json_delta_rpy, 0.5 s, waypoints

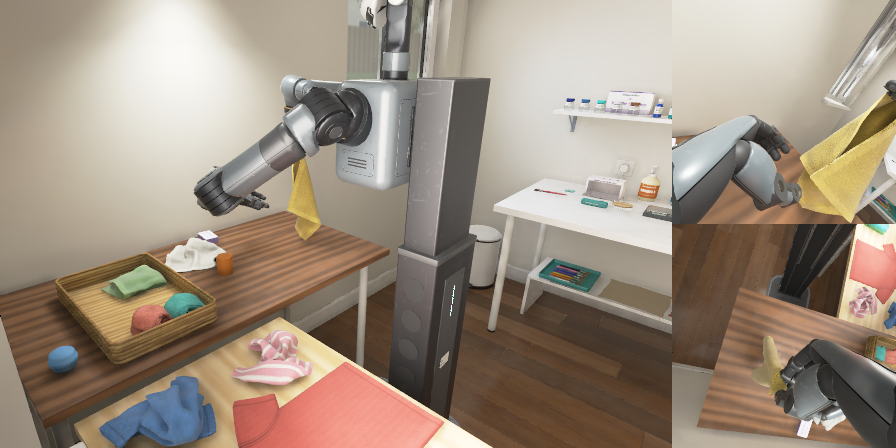R 506 -87 1093, 64 -30 -71, -64 30 -71, 0, tips 17 41 121, 24 56 124, 6 56 123, -13 53 121. L 551 29 919, -40 -81 -43, -89 45 -1, 44, tips 17 -17 124, 26 -77 125, 6 -78 125, -15 -78 121. Base. Camera -560 910 1378, 61 -70 -36, -75 -66 2

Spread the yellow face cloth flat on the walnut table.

{"right": {"position": {"x": -0.2, "y": -0.4, "z": -0.4}, "rotation": {"roll": 0.0, "pitch": 0.0, "yaw": 6.4}, "thumb": {"thumb_x": 1.2, "thumb_y": 7.1, "thumb_z": -2.6}, "index": {"index_x": 0.0, "index_y": -5.6, "index_z": -1.9}, "middle": {"middle_x": 0.0, "middle_y": -0.2, "middle_z": -0.3}, "ring": {"ring_x": -0.1, "ring_y": -0.1, "ring_z": 0.0}}, "left": {"position": {"x": -0.2, "y": -48.3, "z": -10.7}, "rotation": {"roll": -4.2, "pitch": 2.2, "yaw": -4.3}, "grip": 0.39, "thumb": {"thumb_x": 0.0, "thumb_y": -4.6, "thumb_z": 0.0}, "index": {"index_x": 0.0, "index_y": 3.2, "index_z": 0.0}, "middle": {"middle_x": 0.0, "middle_y": 2.5, "middle_z": 0.0}, "ring": {"ring_x": 0.1, "ring_y": 2.6, "ring_z": 0.0}}}
